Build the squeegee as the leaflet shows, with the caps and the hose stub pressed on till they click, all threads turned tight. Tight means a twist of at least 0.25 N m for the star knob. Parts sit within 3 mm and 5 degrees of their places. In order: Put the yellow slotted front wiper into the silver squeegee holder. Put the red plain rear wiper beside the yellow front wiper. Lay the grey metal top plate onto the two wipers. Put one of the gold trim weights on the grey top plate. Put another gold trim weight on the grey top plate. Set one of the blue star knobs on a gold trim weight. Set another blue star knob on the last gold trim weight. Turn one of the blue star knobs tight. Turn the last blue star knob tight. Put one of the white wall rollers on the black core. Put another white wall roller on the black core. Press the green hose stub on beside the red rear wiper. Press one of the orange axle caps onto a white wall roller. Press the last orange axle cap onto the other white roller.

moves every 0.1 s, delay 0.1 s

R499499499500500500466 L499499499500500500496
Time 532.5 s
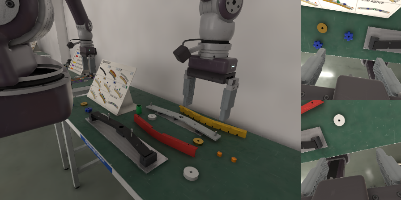C521 R532544346500600500563500422094e495429332 L413551487500600501562501422094e403439444

R500500501500498500500 L503500497500501500500
R500501504500496500500 L508500493500504500500
R502503511500491500500 L517501486500509500500
R503505518500486500500 L527503478500513500500
R504508525500480500500 L538505470500518500500
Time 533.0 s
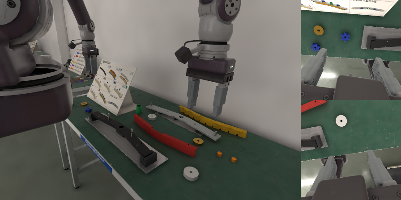C521 R533545351500600499572500430060e496431335 L420552482499600501553501415090e407438442

R505510533501474500500 L546506464500521500500
R506511539501469500500 L550506461500524500500
R506512542501466500500 L551507460500525499500
R506513543501466500500 L551506461499524499500
R506513544501466500500 L550506461499524499500
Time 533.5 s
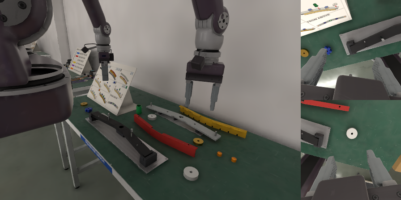C521 R536551371499600499598500478060e499440348 L446556463499600501514501401090e424439433

R506513545501465499500 L550507461499524499500
R506513545501465499500 L550507461499524499500
R506512543501466500500 L551506460499524499500
R506511541501468500500 L551506460499524499500
R504510535501472500500 L551507461499524499500
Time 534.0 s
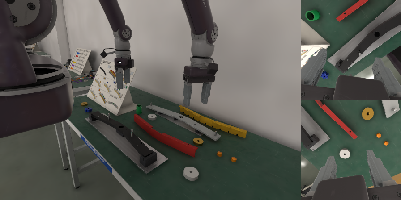C521 R540558394499600499592501539060e501454361 L472559443499600501471501404090e440444421

R503508529502477499500 L551507461499524499500
R502506521502483499500 L552506461499524499500
R502503513501489499500 L552506460499524499500
R501501507 L548506463499523499500
R500500503501498500500 L542505467499520498500
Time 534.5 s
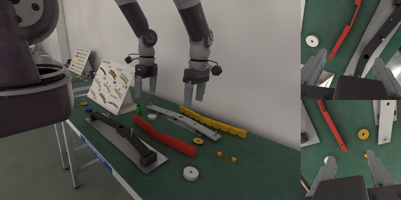C521 R542561404500600500578500562060e501461366 L499563423499600501434500425090e455454408

L532504475499516498500
R498499499500500500500 L521502484499510499500
L510500492500505499500
L504499497500502499500
hold
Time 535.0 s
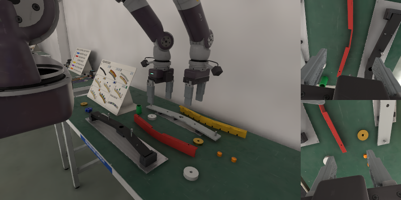C521 R542562404500600500578500563060e501461366 L509565415499600500422500437090e459460404

hold
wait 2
L498499500
R498498499 L497498500
hold
hold
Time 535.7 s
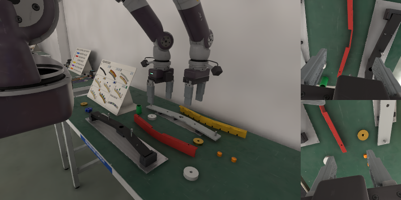C521 R542561404500600500578500563060e501461366 L509564415500600500422500437090e459459403

hold
B501500500
B507501501
B517502502
R500500502 B528504504
B538506505
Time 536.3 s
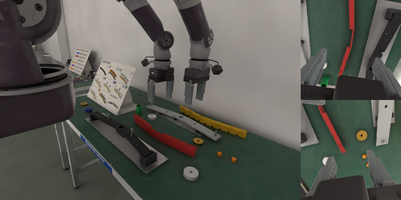C521 R543561406500600500578500563060e504461369 L510564417500600501422500437090e461459406

B547507506
B553507507
B557508508
B557508508
B555508507
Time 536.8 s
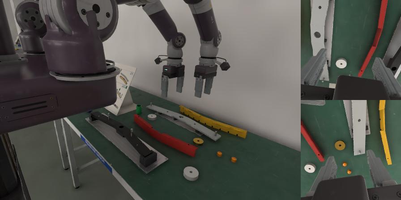C521 R559562428500600500576500565060e520462389 L526565439500600500424500435090e476460425

B549507507
B543506506
B533504505
B522503503
B511501501
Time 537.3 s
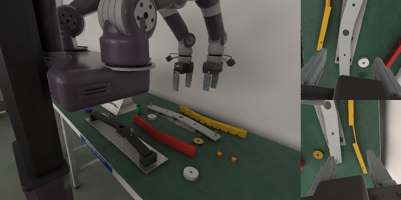C521 R575562451500600500575500566060e536461411 L541565460499600500425499433090e492459446

hold
hold
hold
hold
hold
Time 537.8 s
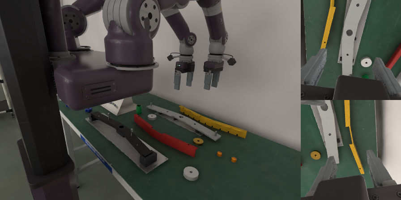C521 R575561451500600500575500566060e537461411 L542564461500600500425500434090e493459446

hold
hold
hold
R498500499 L498500499
R499504500e501508501 L499505500e501507501
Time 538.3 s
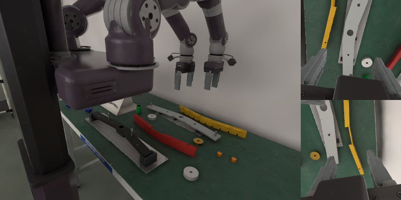C521 R575561451500600500575500566060e537461412 L542564461500600500425500433090e493459447

R499511500e501515501 L499512500e501514501
R499519500e501521500 L499518500e500521501
R499524500e501525501 L499523500e501525501
R499525499e501527501 L499525500e502526501
R499524499e501526501 L499524500e502526501
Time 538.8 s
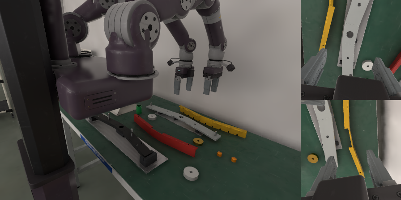C521 R575571451500600500575500566060e537471412 L542574461499600500425500433090e493469447

R499521500e501524501 L499521500e500524501
R498520500e501523501 L499520499e500522500
R499519500e500522500 L499519499e501521501
R499519499e500522500 L499519500e501522501
R499519499e501522500 L499520500e500523501
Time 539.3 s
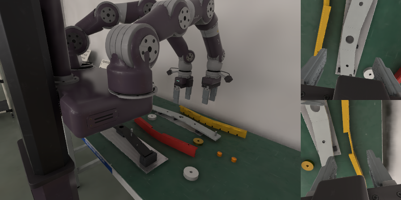C521 R575582451500600500575500566060e537483412 L542585461500600500425500433090e493481447

R499519500e501522500 L499520500e500522501
R499518500e500522500 L499518500e500521500
R499518500e500522500 L499517500e500521500
R499515499e500520500 L499515499e499519500
R498510499e500514500 L499510499e499514500
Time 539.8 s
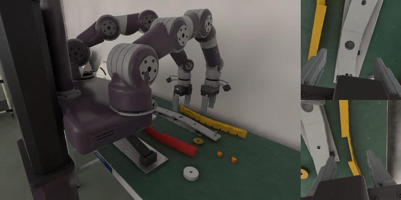C521 R575592451500600500575500566060e537493412 L542596461500600500425500433090e493491447

hold
R499499500
L499499500
hold
hold
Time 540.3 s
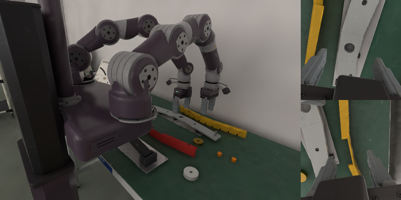C521 R575594451500600500575500566060e537494412 L542597461500600500425500433090e493492447

R499503499500500500462 L500505500500500500476
R500508499 L501511499
R501516498 L501520499500501500500
R501521498 L502525500
R500518498 L501522500
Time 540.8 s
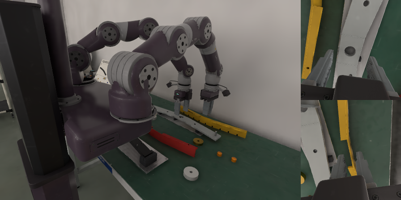C521 R576599451500600500575500566022e538499412 L543603461499600500425499434066e495499447

R499512499 L500514500
L499507499
R498501499
hold
R499500500500500500478 L498499500500500500460
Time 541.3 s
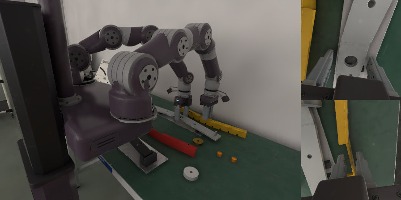C521 R576604451500600500575500566022e539501413 L543609461500600500425500434066e496502447

L499499500500500500460
L499499500500500500460
L499499500500500500490
L499499500500500500490
L499499500500500500490
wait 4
R499494496500503500500
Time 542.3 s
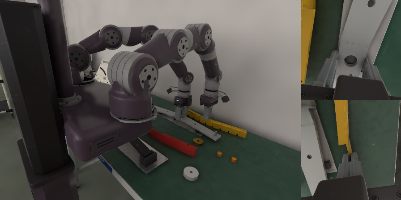C521 R576604451500600500575500566003e539501413 L543609461499600500425500434048e496502447

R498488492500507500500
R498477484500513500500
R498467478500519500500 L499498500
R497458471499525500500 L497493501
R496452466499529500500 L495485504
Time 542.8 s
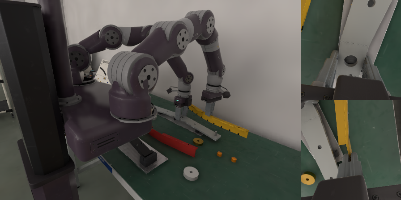C521 R575591442500600501590500543003e537487406 L543609461499600500425500434048e496501447

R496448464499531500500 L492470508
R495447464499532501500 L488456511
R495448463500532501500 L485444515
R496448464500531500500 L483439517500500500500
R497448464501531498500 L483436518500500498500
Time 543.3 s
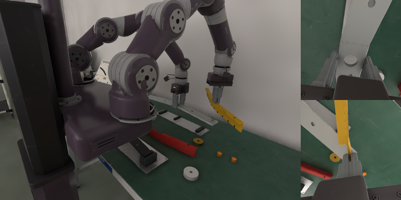C521 R574568425501600501600500493003e531468393 L538590467500600500424500434048e490488449

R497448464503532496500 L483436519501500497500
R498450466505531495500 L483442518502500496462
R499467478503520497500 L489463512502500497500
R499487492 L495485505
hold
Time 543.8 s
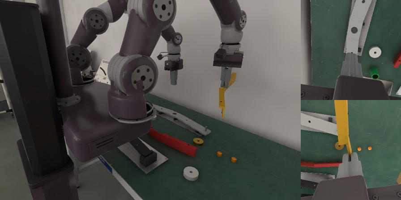C521 R572546410508600505586496449003e518453377 L531564474507600503425507435000e475468450

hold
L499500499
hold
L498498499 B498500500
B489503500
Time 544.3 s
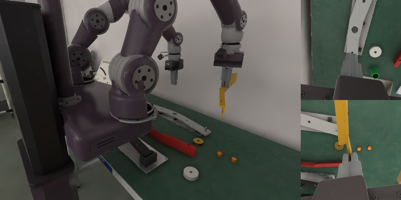C521 R573547410508600505586496450003e518453377 L532564475506600503425506435000e475468449

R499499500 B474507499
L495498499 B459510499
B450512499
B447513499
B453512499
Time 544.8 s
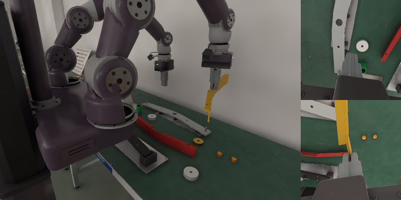C521 R556546401508600505586496449003e503452369 L515563466506600503424506435000e461468442

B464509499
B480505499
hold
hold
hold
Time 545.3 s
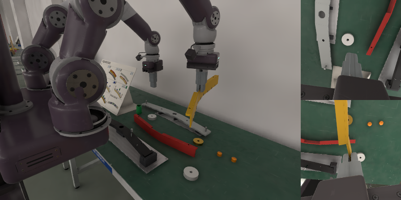C521 R545547395508600505586496449003e490453362 L504564460506600503424506435000e447468435

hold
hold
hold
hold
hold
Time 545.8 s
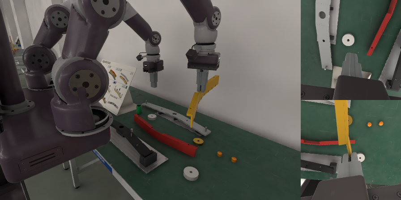C521 R545547395508600505586496449003e490453362 L504564460506600503424506435000e447468435

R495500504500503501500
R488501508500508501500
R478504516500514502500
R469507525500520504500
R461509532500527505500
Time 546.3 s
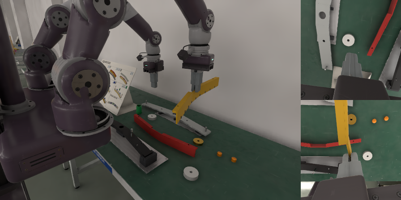C521 R538549402505600503575498433003e488453365 L504564460506600503424506435000e447468435

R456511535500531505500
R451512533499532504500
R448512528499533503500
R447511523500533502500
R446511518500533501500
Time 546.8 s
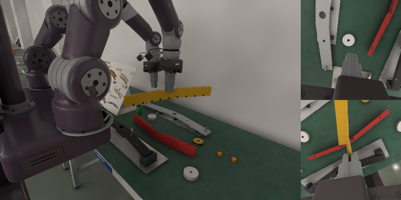C521 R513555418501600500525500403003e481454374 L504564460506600503424506435000e447468435

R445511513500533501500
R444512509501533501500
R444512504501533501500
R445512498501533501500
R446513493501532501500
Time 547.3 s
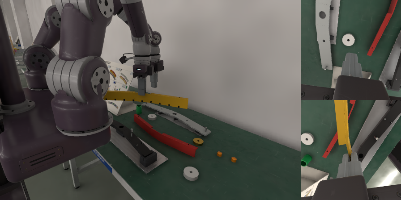C521 R485562422501600500465501406003e469454377 L504564460506600503424506435000e447468435

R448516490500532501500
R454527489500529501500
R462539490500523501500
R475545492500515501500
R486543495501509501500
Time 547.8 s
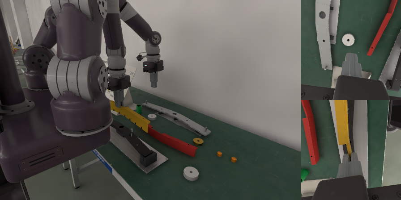C521 R464578418501600499428500431003e461459386 L504564460506600503424506435000e447468435

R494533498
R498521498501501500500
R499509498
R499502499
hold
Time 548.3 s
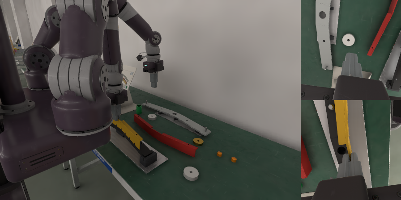C521 R462589418500600500425501434003e461466393 L504564460506600503424506435000e447468435

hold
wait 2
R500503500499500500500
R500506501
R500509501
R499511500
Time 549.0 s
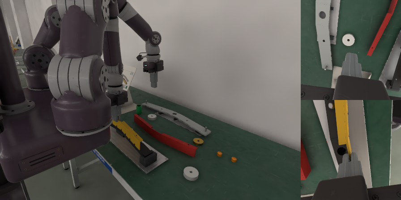C521 R463591418500600499425500434003e461468396 L504564460506600503424506435000e447468435

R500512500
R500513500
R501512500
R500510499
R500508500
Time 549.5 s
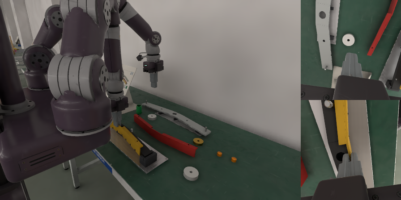C521 R463598419500600499425500434003e461473399 L504564460506600503424506435000e447468435

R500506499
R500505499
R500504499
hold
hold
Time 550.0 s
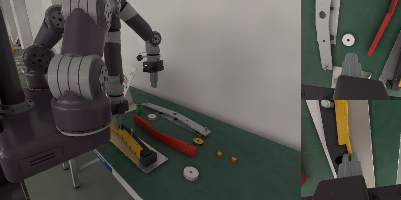C521 R463601418500600500425500434003e461476402 L504564460506600503424506435000e447468435

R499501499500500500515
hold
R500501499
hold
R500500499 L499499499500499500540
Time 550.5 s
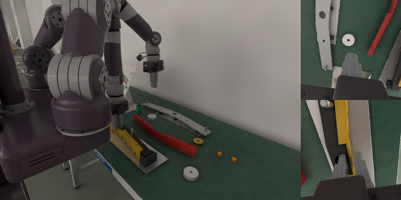C521 R463601419500600500425500434018e461476402 L504564460506600503424506435000e447468435

R500495499 L500500497500495500540
R501488498500499500500 L500502494499490501540
R506477495500496500500 L499506489498480501520
R512470490500491500500 L499509484498470502500
R524472482500482500500 L499512480498461502500
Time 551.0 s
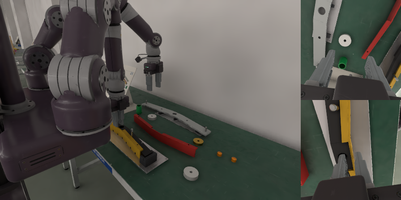C521 R465593417500600500430500429018e463469396 L504567456504600502445503416060e449469434

R536480474499474500540 L500514477498455502500
R545487469499468500540 L500516476498452502500
R549492466500465500540 L500516477499451502500
R551494464500463499532 L500516477500450501500
R550494464499463499500 L500515477500451500500
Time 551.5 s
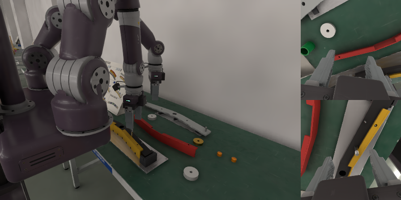C521 R486586403499600501472500404085e475462385 L504574446500600501519501402060e452472430

R550494464499463499500 L500515477500451500500
R551494464499463499500 L500515477499451500500
R551494465500463499500 L500516477500451499500
R550495465500464498500 L499516477500451500500
R544499468499468498500 L499515477500451500500
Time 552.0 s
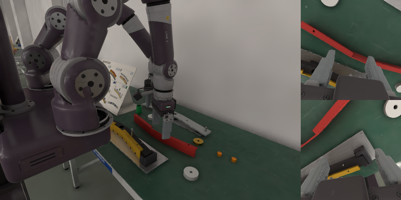C521 R514583383499600502543502410090e494461368 L505584433500600501592501461060e456476423

R536504474498474498500 L500515477500451499500
R522508484499483499500 L499516478500451499500
R510510492499492499500 L499515479500452500500
R503507497 L499513481500457500500
R500502499499499499500 L499511484500463499500
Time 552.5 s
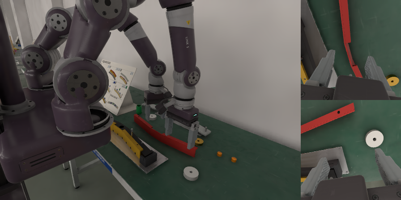C521 R525587375500600500565501424090e502464364 L505592421499600501590500544060e460481417

R499499500 L499507488500474499500
L499504492500484499500
hold
L499500499499498500500
hold
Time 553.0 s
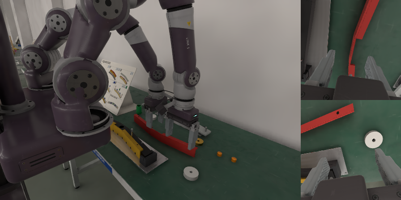C521 R525587375500600500566500425090e502465364 L505594417500600500575500567060e461483415

hold
L500503501500500500462
L501508501
L502516501500501500500
L503520501
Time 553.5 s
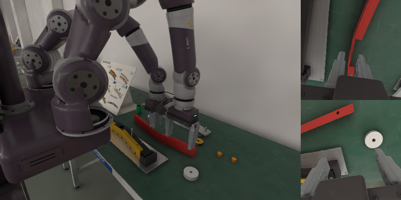C521 R525587375500600500566500425090e502465364 L506598418500600500575500566022e463486416

L501519500
L499512500
L499505500
hold
hold
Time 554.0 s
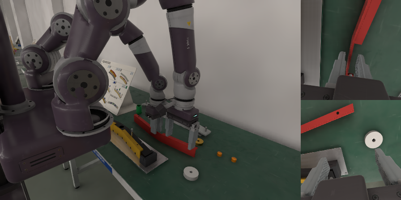C521 R525587375500600500566500425090e502464364 L507604418500600500575500566022e465491416

L499499500500500499478
hold
hold
hold
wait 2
R505499503 L498495502500503500500
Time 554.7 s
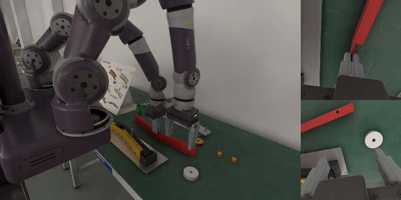C521 R525587375500600500566500425090e502465364 L507604418500600500575500566003e465490416

R512499507 L497490505500508500500
R524499513 L497482509500515500500
R536499519 L496474513500521500500
R547499524 L495466517500527500500
R553499527 L495463519500531500500
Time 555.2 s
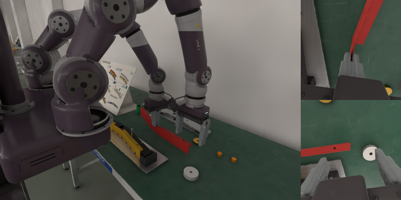C521 R541587383499600500566500425090e508470367 L506594423501600500592499540003e460482419

R550499526 L495465518500533500500
R543499522 L495469516500533501500
R530499516 L496474514500533501500
R519499510 L497478512500533500500
R508498505 L498482510500533500500
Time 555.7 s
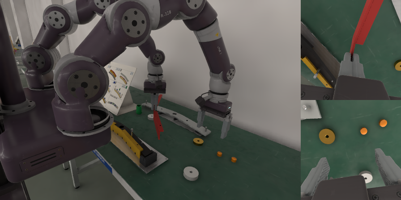C521 R561587392499600499566500425090e517480372 L504579431500600500598499481003e454473423

R502498501 L499485509500533500500
L500488507500533500500
R499499500 L500491506500533500500
L499493505501533499500
L497495504500533499500
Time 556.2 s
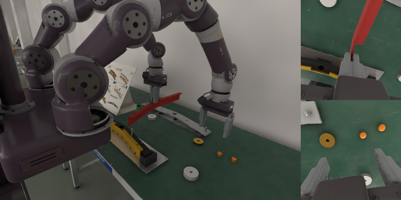C521 R561587393500600500566500425090e517480372 L504574435500600500569500428003e452471424

L493497503500532500500
L490499501500532500500
L486501499500533500500
L483503497500533500500
L478506496500532500500
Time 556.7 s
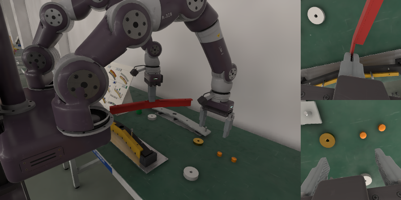C521 R561587393500600500566500425090e517480372 L499574435500600500516500401003e449469424

L474508494500533500500
L470511493500533500500
L466513491500533500500
L463516490500533501500
L462517489500532501500
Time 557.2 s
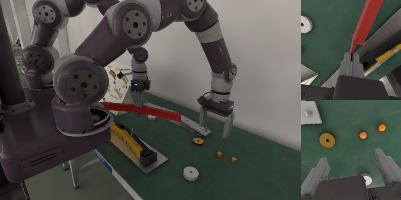C521 R561587393500600500566500425090e517480372 L484581431501600500457501410003e444466423

L465517490500529500500
L470516492500524500500
L478513494500517501500
L486510496500510501500
L494505498500505500500
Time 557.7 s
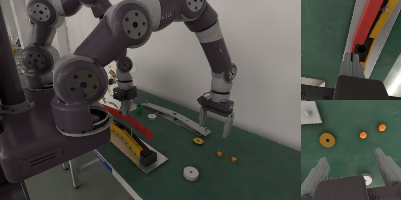C521 R561587393500600500566500425090e517480372 L471588427500600500427500432003e443467422

hold
hold
hold
L500502499499501500500
L501505498
L501509498
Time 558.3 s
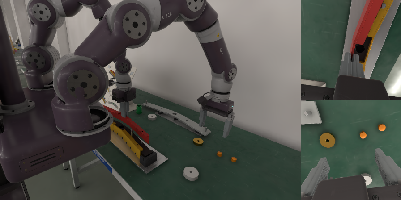C521 R561587393500600500566500425090e517480372 L471590427500600500425500434003e444468422

L500510499
L499512500
L498513500
L497512499
L498510499
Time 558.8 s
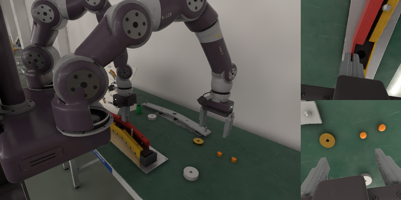C521 R561587393500600500566500425090e517480372 L471596426500600499424499435003e448473422

L499508499
L499506500
L498505500
L499504500
L499502500
